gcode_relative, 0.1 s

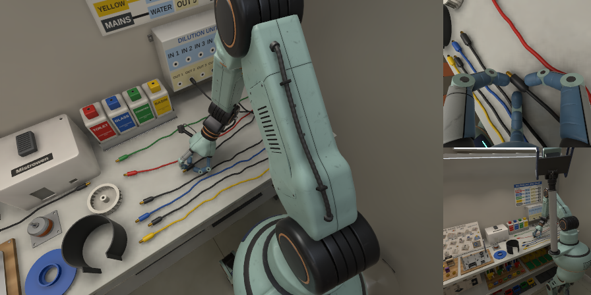R 382 89 10, -6 62 -79, 7 -78 -62, 27, tips 0 -21 133, 19 10 132, -19 10 132. Base. Head -32 58. Camera 28 174 695, 45 -28 -85, -53 -85 0

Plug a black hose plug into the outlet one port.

G91 G1 X-0.1 Y0.2 Z-1.7 A0.0 B0.0 C0.0 S27.1
